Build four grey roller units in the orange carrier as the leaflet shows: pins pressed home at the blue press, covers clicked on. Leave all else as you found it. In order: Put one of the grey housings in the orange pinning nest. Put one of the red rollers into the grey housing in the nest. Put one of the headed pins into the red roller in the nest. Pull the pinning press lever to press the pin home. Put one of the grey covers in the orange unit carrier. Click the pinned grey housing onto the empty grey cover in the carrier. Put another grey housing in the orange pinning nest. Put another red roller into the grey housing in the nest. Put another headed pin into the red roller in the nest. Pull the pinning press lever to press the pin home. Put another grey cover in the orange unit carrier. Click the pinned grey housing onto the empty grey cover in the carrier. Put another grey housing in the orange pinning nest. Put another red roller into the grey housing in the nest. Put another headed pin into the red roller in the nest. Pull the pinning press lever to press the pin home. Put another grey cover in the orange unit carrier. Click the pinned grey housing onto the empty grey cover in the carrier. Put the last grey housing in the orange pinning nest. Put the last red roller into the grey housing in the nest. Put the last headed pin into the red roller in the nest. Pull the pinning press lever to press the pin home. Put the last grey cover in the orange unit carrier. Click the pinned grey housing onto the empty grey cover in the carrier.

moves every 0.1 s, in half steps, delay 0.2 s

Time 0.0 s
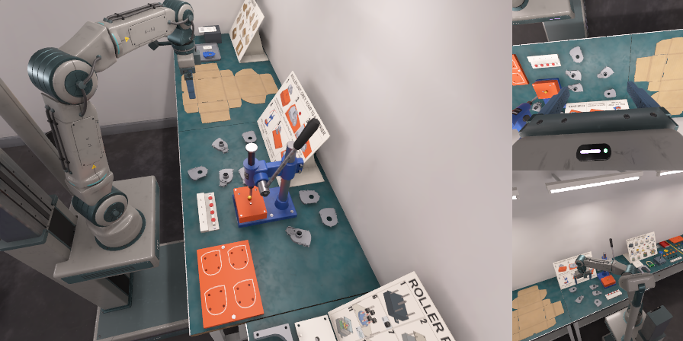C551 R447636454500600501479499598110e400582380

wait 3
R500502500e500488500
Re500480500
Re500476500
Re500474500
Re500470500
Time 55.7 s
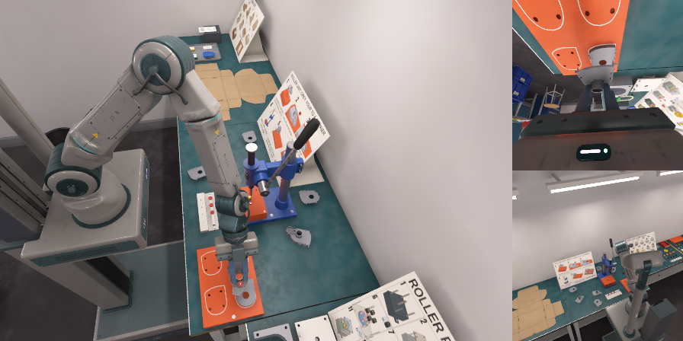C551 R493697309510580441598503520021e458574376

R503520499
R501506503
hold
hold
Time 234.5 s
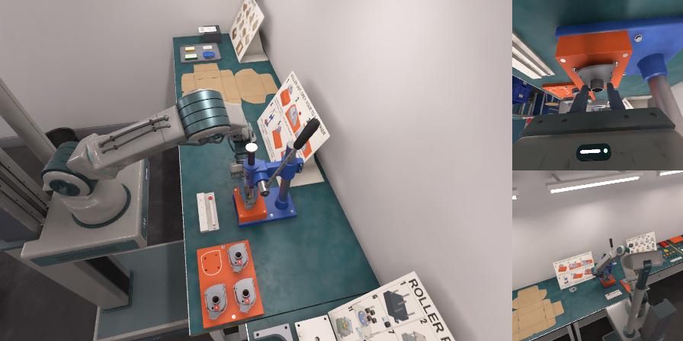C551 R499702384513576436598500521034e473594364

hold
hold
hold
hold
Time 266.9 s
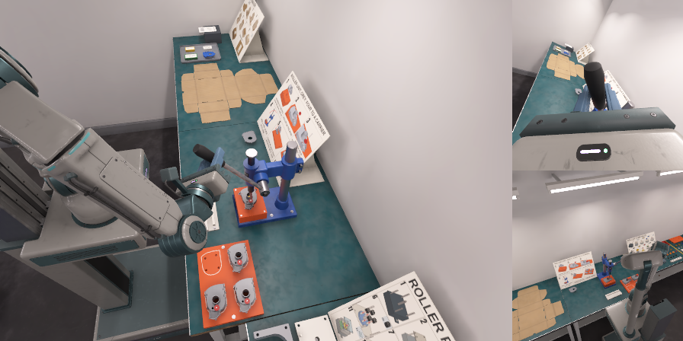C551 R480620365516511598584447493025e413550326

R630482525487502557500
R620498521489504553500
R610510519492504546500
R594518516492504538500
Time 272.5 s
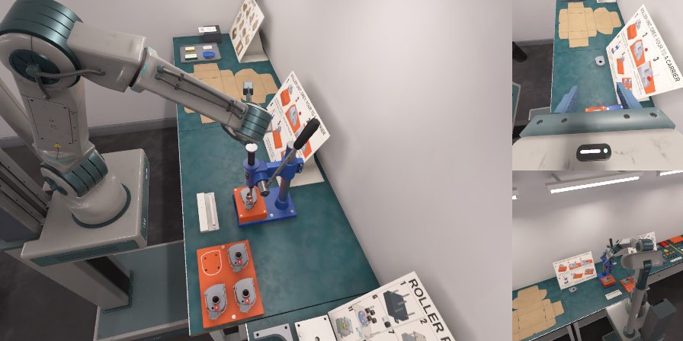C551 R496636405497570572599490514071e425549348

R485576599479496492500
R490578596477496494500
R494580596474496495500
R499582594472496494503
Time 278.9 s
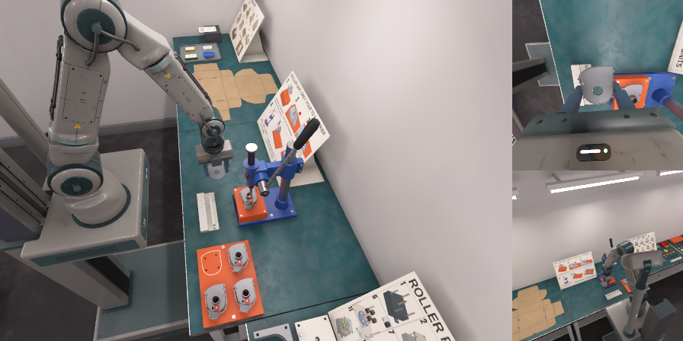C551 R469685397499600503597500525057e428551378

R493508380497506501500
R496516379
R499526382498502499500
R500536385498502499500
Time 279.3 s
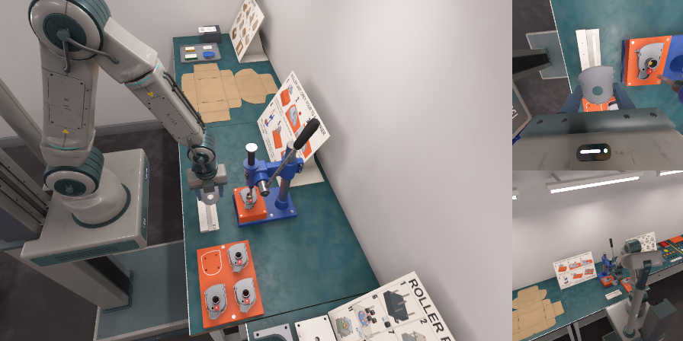C551 R467684374499600503598500521057e426549366

R504550391
R508562398
R508568415497498501500
R505570434
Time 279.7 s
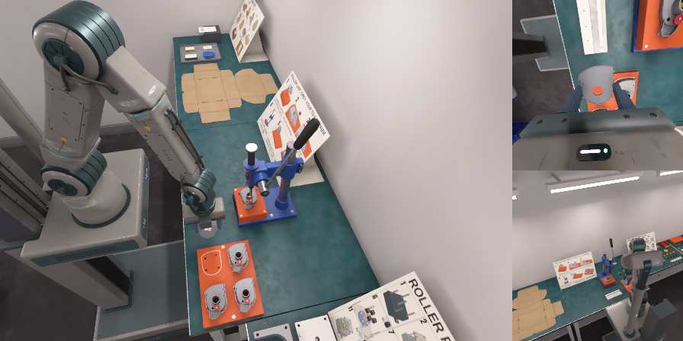C551 R467693345499600502598501520057e434553353

R502560465498498499500
R500546487
R500524500
hold
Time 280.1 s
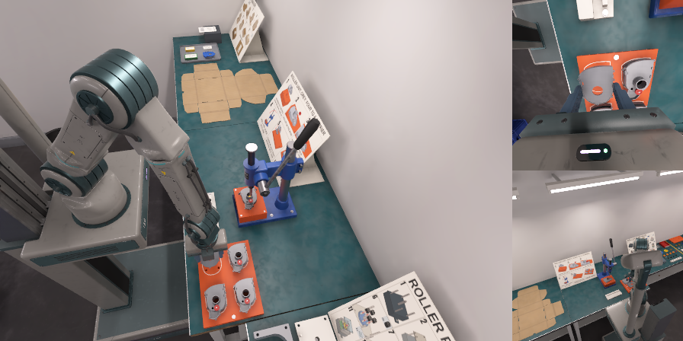C551 R468707331498600501598502521057e447564340

hold
hold
hold
R500500500
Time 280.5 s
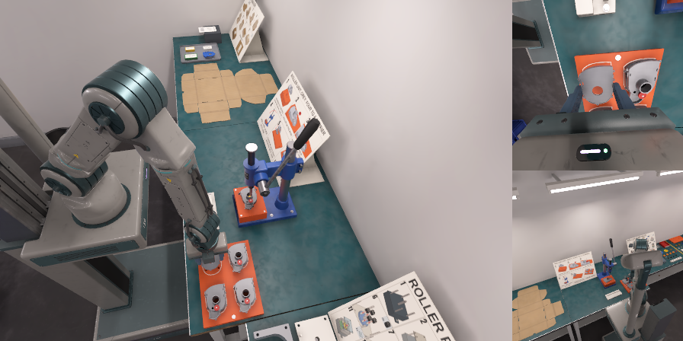C551 R468710331499600501598501521057e449566339

hold
hold
R502520501498500499500
R502538501497500501500
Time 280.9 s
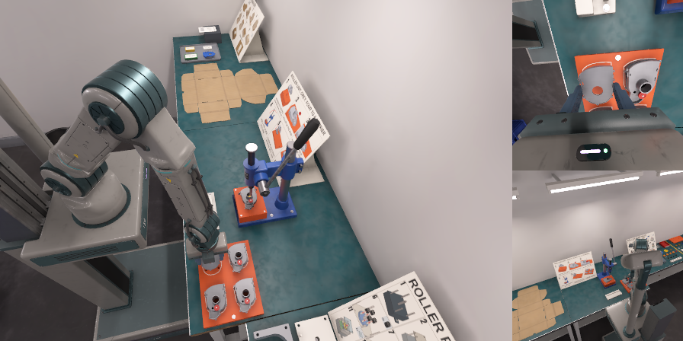C551 R468710331499600501598501521057e449566339

R502538501
R500526500
R498512499
hold
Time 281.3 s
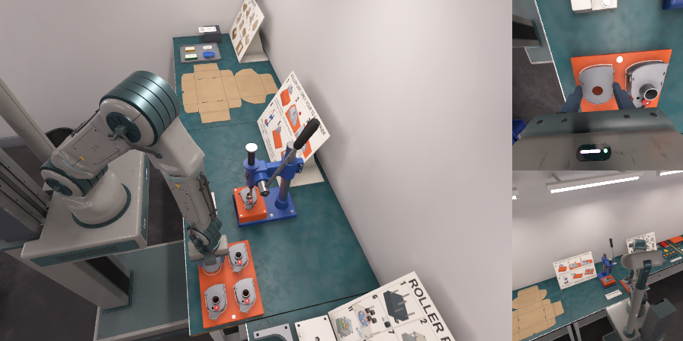C551 R469715331498600500598502521057e454571339

hold
R500500500500500500511
hold
hold
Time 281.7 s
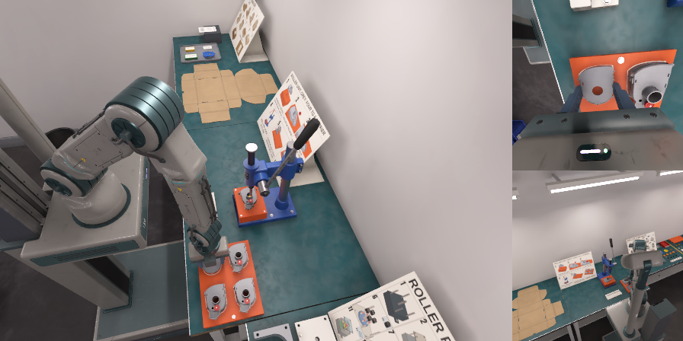C551 R469718331498600499598502521057e455573338

hold
hold
hold
hold
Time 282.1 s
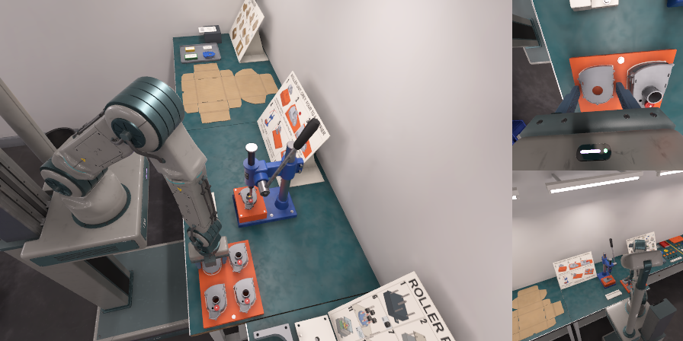C551 R469718331498600500598502521068e455573338

hold
hold
hold
hold
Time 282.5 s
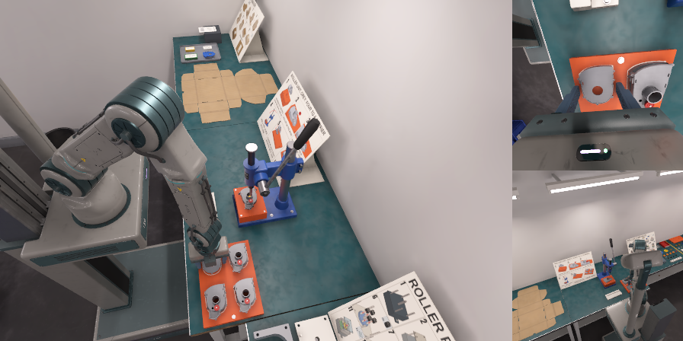C551 R469718331498600500598502521068e455573338

hold
hold
hold
hold
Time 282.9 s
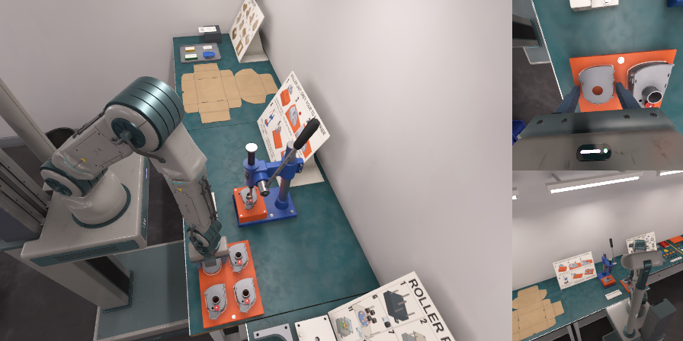C551 R469718331498600500598502521068e455573338

hold
hold
hold
hold
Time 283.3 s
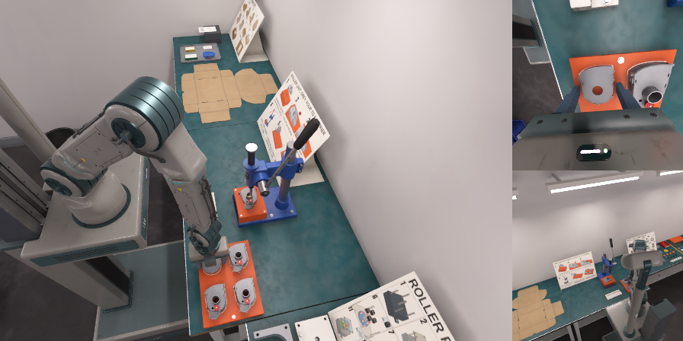C551 R469718331498600500598502521068e455573338

hold
R500472500
R499442502499500502495
R497418520499500504500e446436548
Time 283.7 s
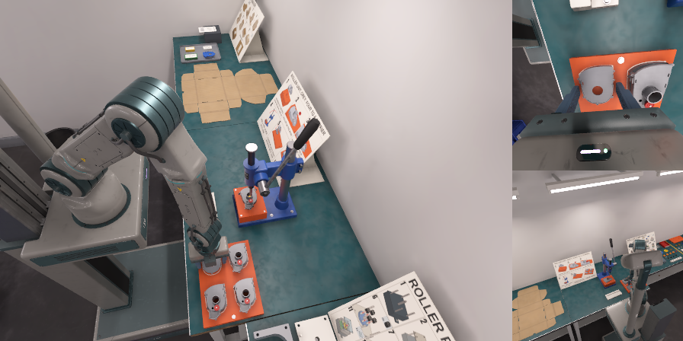C551 R469718331498600500598502521068e455573338

R493408542497502508488e438432571
R489408564495502513500e436438593
R487416582492502516493e438450599
R490430596484502513500e441462596
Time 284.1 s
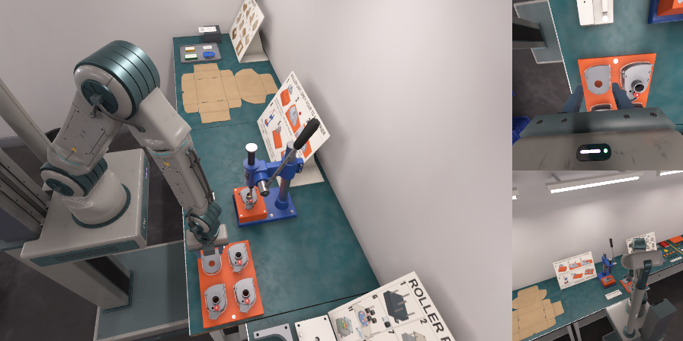C551 R468702335496600499598505520054e444560348

R491442599476500508495e446474593
R493456604469498503500e457486588
R498468610462498499496e469498589
R510482612458496493500
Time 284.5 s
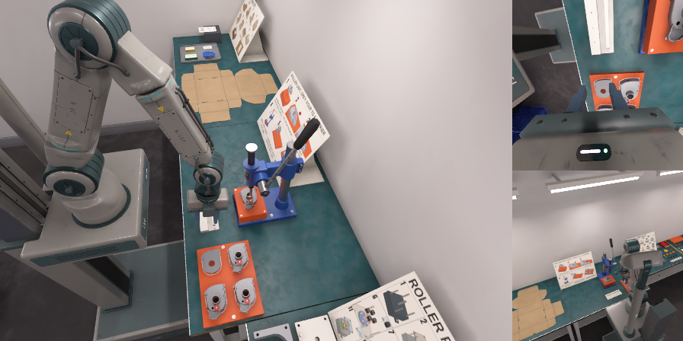C551 R466687352487599490597514518042e431551368

R525494612457496490500
R551510600461494485500
R576526583466494481500
R596538563473494480500
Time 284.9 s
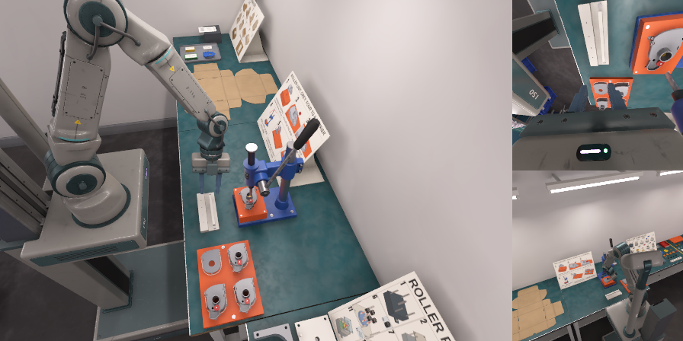C551 R466681376491592463597517516038e427554390

R604546547478492479497
R595546527484494481500
R578542510488494485500
R550532486495496492500
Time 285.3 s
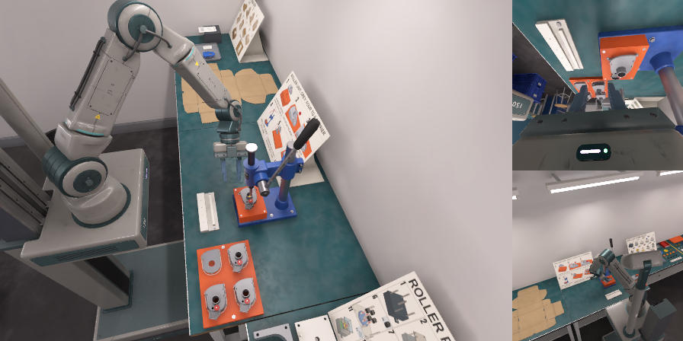C551 R486688394506580440598506518035e434570412

R524524470
R507514475
hold
R501500498
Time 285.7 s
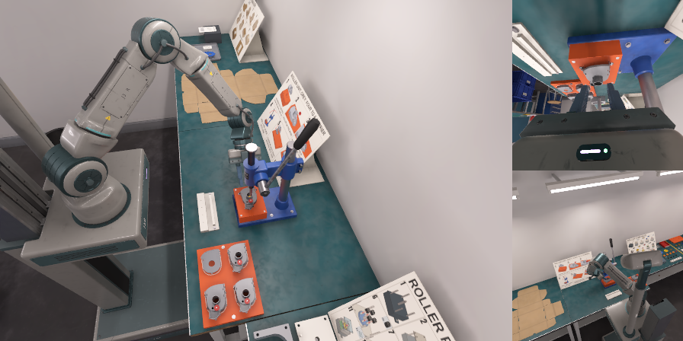C551 R497695394513575436598501520035e439580418

hold
R501500498
hold
hold
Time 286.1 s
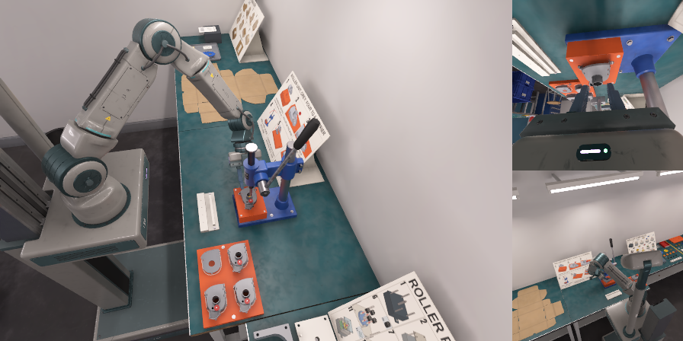C551 R497696392513576436598500520035e440580418

R502514484
R505528468498498499497
R507532464
R506524472e517512494
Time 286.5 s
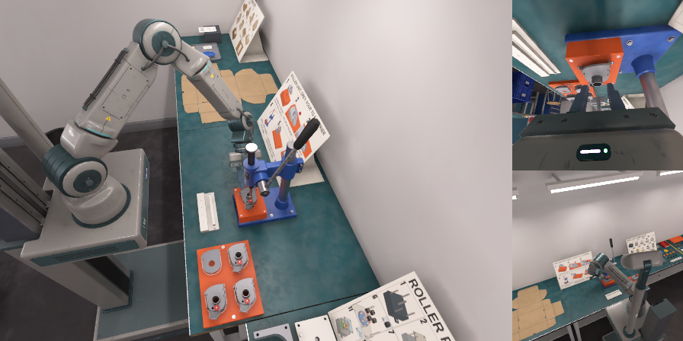C551 R498697391513576436598500520035e440581418

R504512484e514504492
Re503500497
R500500500
hold
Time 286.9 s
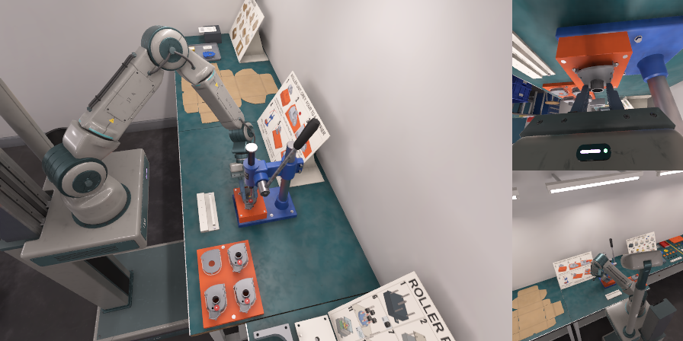C551 R499702385514575436598500521032e444584418

hold
R500500500500500500468
hold
hold
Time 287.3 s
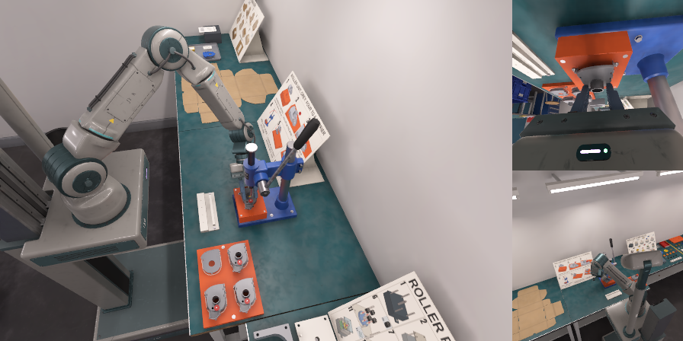C551 R499702385514575436598500521032e444584418

hold
hold
hold
hold
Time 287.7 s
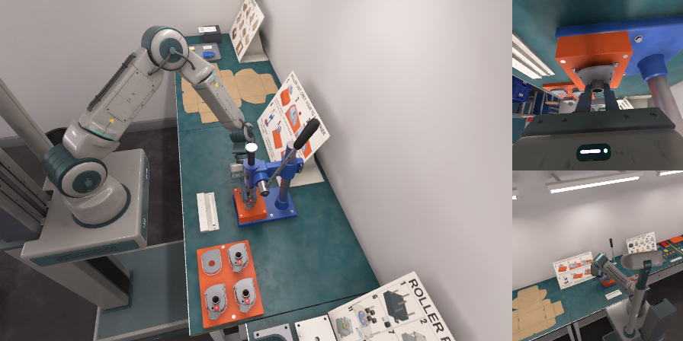C551 R499703385514575436598500521021e444584418

hold
hold
hold
hold
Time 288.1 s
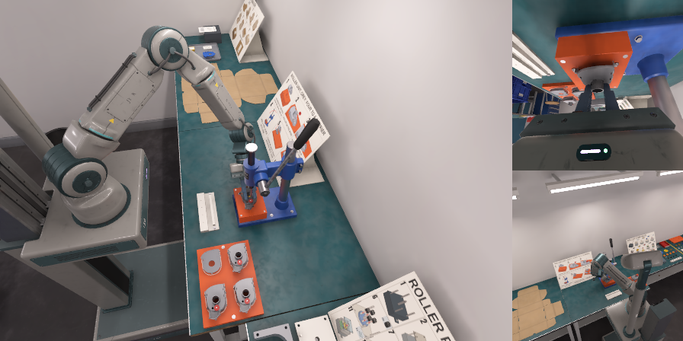C551 R499703385514575436598500521021e444584418

R500480500
R497464503
R482468519
R462482533502500501500
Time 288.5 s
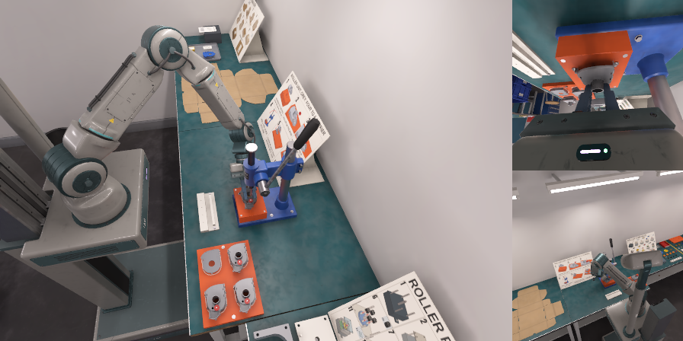C551 R499701385514575435598500521021e443583417

R438488524504500500500
R420482498507500498500
R410476460511500498500
R411476431513500500500
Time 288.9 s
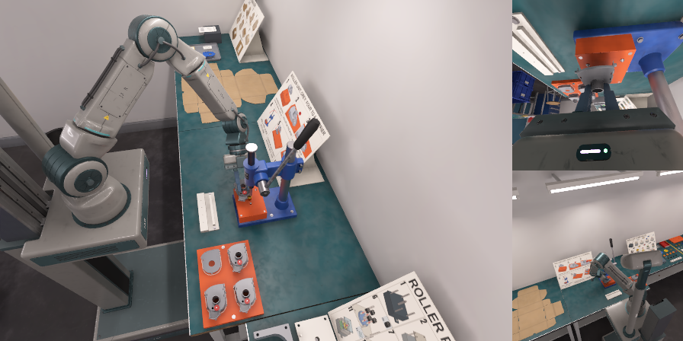C551 R491696389514576437598500521021e437577418

R427484403511502504500
R451490386507504505500e501466451
R472498374502504505500e522484459
R483504372500502506500
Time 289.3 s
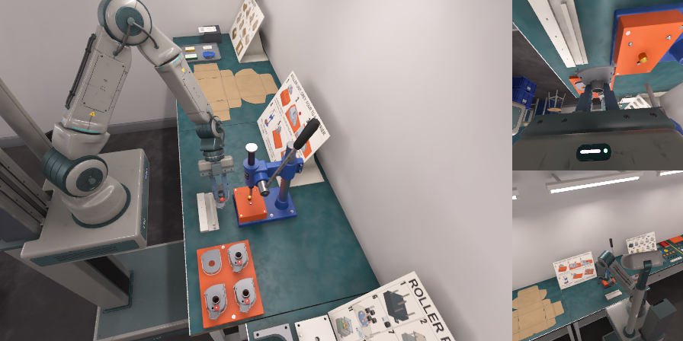C551 R473692376514581444598498521021e427565411

R490514371494502504500
R495524375489500500500
R497534392486498497500
R500540413485498494500
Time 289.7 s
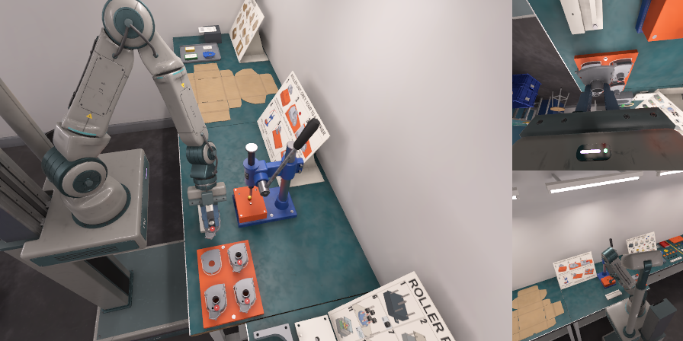C551 R469692352510582444598501519021e434566406

R503540441487498495500
R504542472
R502532490
hold
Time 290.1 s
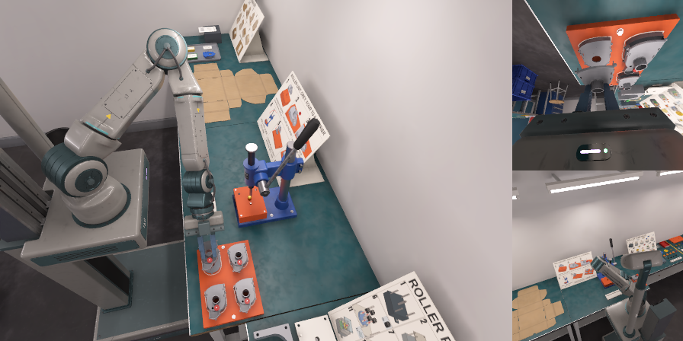C551 R469701329512576436598501520021e444593424

hold
hold
hold
hold
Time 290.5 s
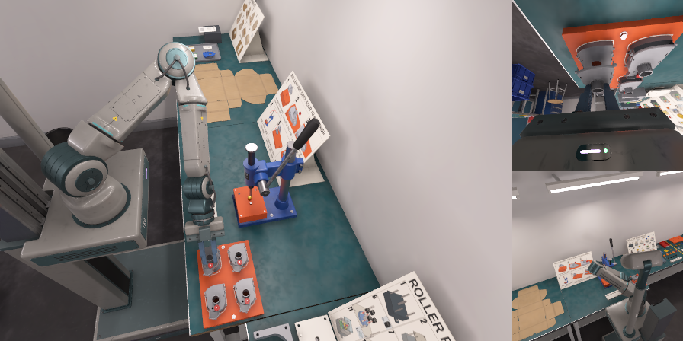C551 R469705328513575435598500520021e446601428

hold
hold
hold
hold
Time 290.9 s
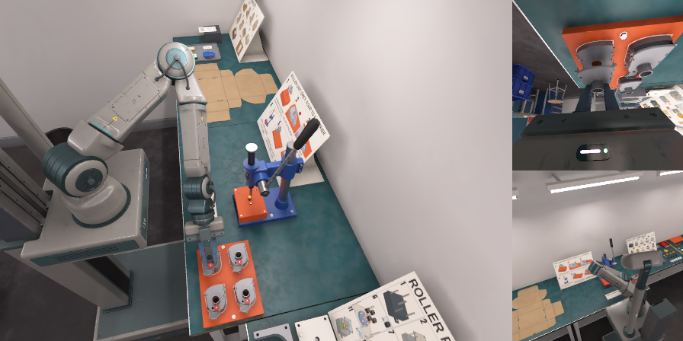C551 R469705328513575435598500520021e446601428

hold
hold
hold
hold
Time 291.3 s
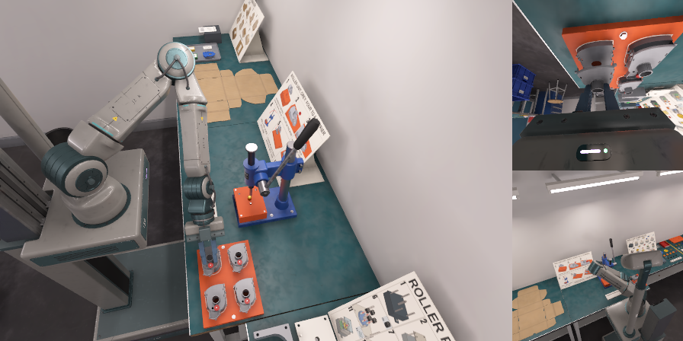C551 R469705328513575435598500520021e446601428

hold
hold
R501518503
R500534506
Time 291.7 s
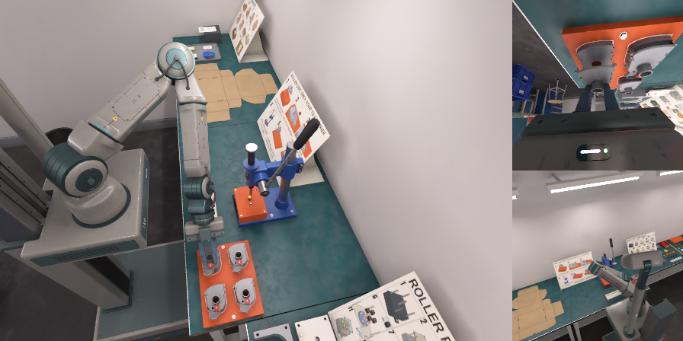C551 R469705328513575435598500520021e446601428

R500530504497502501500
R499520502
R498516499
R500514500
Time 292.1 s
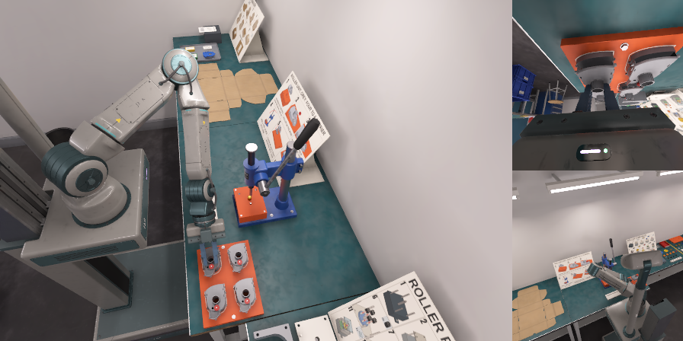C551 R469710328513575435598501520021e447607429

R499512502502498501500
hold
hold
R501508503502500501510
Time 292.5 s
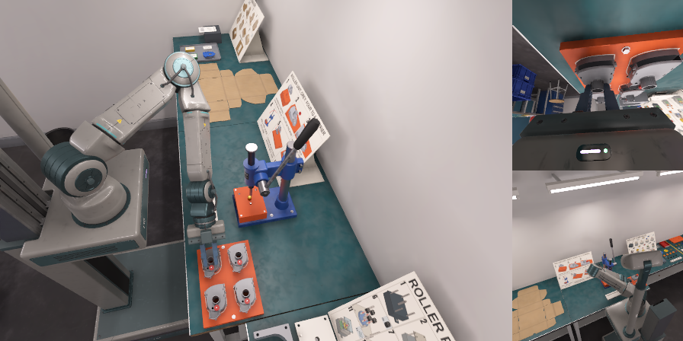C551 R469712328512574434598501519021e447609430

R501504503502500501513
R500500500
hold
hold
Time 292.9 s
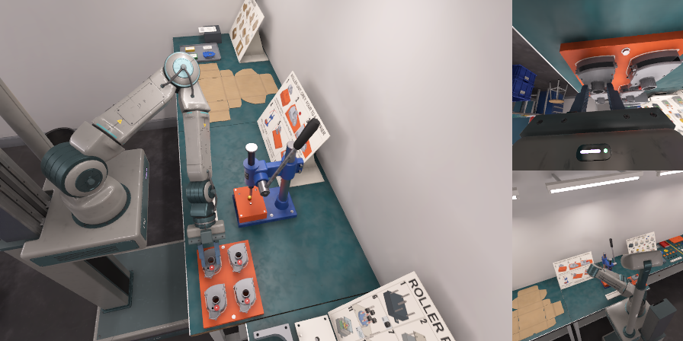C551 R469712328512574434598501519034e447609430

hold
hold
hold
hold
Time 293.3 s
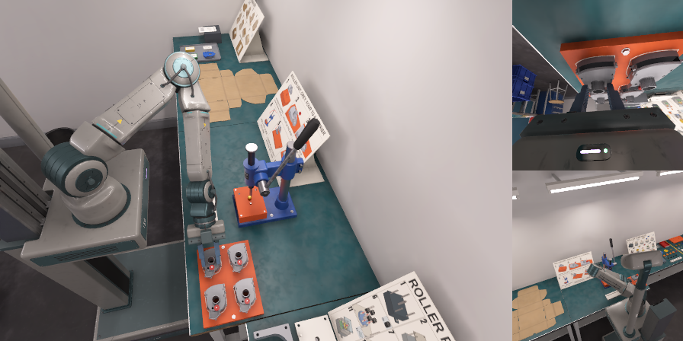C551 R469712329512575435598501519034e447609430

hold
hold
hold
hold
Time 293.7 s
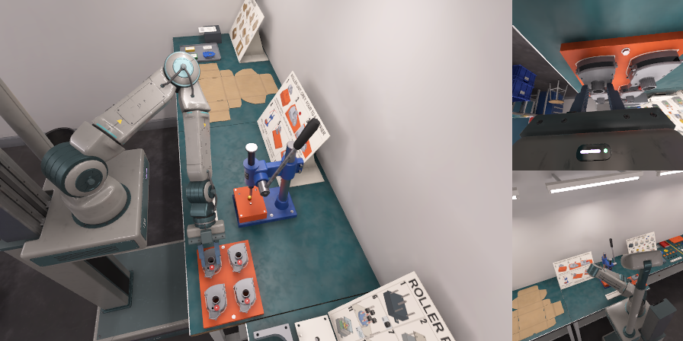C551 R469712329512575435598501520034e447609430

hold
hold
hold
hold
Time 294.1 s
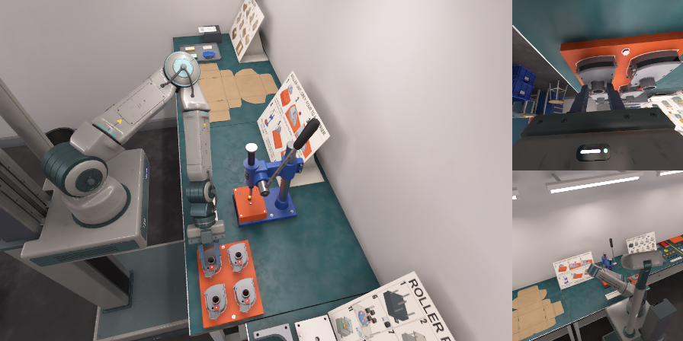C551 R469712329512575435598501520034e447609430

hold
R498480512
R497462526501500503519
R493454536510502508500
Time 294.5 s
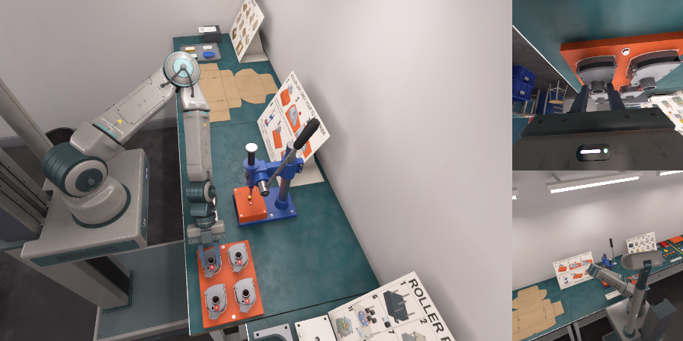C551 R469712329512575435598501520034e447609430

R491454535517504513500e498338380
R494452534520504516507e490344354
R493446536529504513500e471354338
R492440540545504506500e446362318
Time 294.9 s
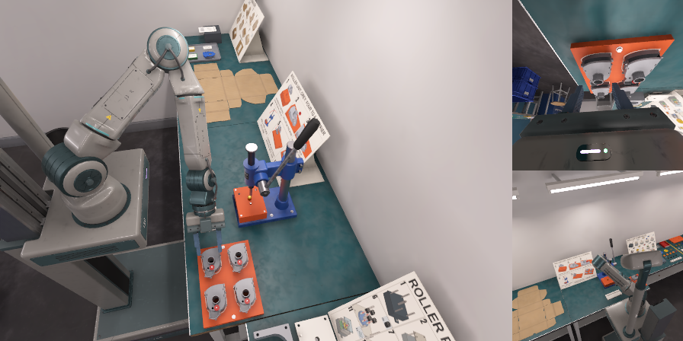C551 R468703335508579440598504519053e445583416

R492444533549502499500e433390330
R496456522540500496500
R499474515525500495500
R501488509
